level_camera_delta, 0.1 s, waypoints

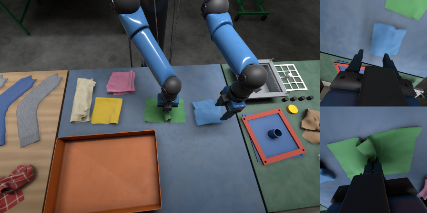R 69 690 279, 0 100 0, -100 0 0, 9. L 302 572 225, 1 99 -11, -13 11 99, 60. Base. Camera 704, 5 92 39, 100 -6 0

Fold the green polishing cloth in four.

R499501501500500500498 L500501500499501500500 B500500500
